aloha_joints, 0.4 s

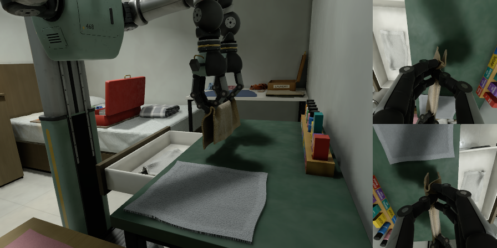R joints 100 19 -112 80 -73 12 -27, 597 -118 999, 0 0 -100, -100 3 0, 2, tips 0 -6 143, 23 3 144, 0 14 147, -23 4 144. L joints 101 8 -115 73 -70 17 -26, 603 52 998, -1 0 -100, 100 -2 -1, 1, tips 0 6 143, 23 -3 144, 0 -13 148, -23 -6 145. Torso joints 824. Base. Camera 802 -735 1121, -40 88 -25, 91 40 -5
[1.755, 0.148, -2.009, 1.272, -1.226, 0.295, -0.458, 0.01, 0.000, 0.006, 0.143, 0.023, -0.003, 0.144, 0.000, -0.013, 0.148, -0.023, -0.006, 0.145, 1.738, 0.338, -1.950, 1.404, -1.271, 0.203, -0.472, 0.02, 0.000, -0.006, 0.143, 0.023, 0.003, 0.144, 0.000, 0.014, 0.147, -0.023, 0.004, 0.144, 0.824, 0.000, 0.000, 0.000]

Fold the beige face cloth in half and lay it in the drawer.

[1.764, 0.229, -1.980, 1.439, -1.232, 0.238, -0.377, 0.00, 0.000, -0.004, 0.138, 0.023, -0.002, 0.144, 0.000, -0.002, 0.144, -0.023, -0.002, 0.143, 1.786, 0.349, -1.999, 1.546, -1.217, 0.206, -0.356, 0.00, 0.000, 0.002, 0.139, 0.023, 0.003, 0.144, 0.000, 0.002, 0.143, -0.023, 0.002, 0.143, 0.824, 0.000, 0.000, 0.000]
